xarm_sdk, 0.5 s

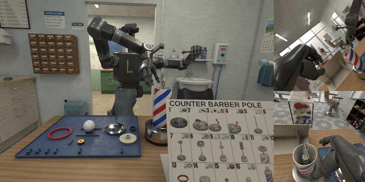R 542 -112 294, 38 25 -89, 58 -82 1, 96, tips 16 -11 123, 24 105 124, 6 106 126, -10 40 66, -21 39 60. L 442 269 426, 48 -51 -71, -39 60 -69, 16, tips 15 -31 124, 21 -62 125, 4 -62 126, -12 -62 122, -28 -65 109. Base. Camera 1103 -502 397, -87 45 -22, 45 89 2
right.set_servo_cartesian([541.9, -112.3, 294.2, 179.0, -26.9, 35.8])
right.set_gripper_position(850)
right.move_thumb(15.5, -11.4, 123.2)
right.move_index(23.8, 104.9, 124.4)
right.move_middle(5.8, 105.9, 125.6)
right.move_ring(-10.0, 40.1, 66.4)
right.move_little(-21.2, 39.0, 59.7)
left.set_servo_cartesian([442.3, 268.6, 426.2, -135.8, 5.0, -141.9])
left.set_gripper_position(140)
left.move_thumb(15.2, -31.4, 124.4)
left.move_index(20.9, -62.0, 125.4)
left.move_middle(4.1, -62.3, 125.7)
left.move_ring(-12.4, -62.3, 121.7)
left.move_little(-27.7, -65.1, 109.4)
base.move(0.0, 0.0, 0.0)

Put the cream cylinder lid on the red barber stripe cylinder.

right.set_servo_cartesian([495.9, -128.2, 307.2, 179.4, -23.9, 12.0])
right.set_gripper_position(470)
right.move_thumb(14.9, 17.3, 124.2)
right.move_index(23.8, 79.0, 125.4)
right.move_middle(6.8, 83.4, 125.3)
right.move_ring(-10.3, 39.9, 66.1)
right.move_little(-20.9, 39.0, 59.1)
left.set_servo_cartesian([442.5, 268.5, 426.2, -135.8, 5.1, -141.9])
left.move_index(20.9, -62.5, 125.6)
left.move_middle(4.1, -62.5, 125.8)
left.move_ring(-12.4, -62.2, 121.8)
left.move_little(-27.7, -65.4, 109.5)
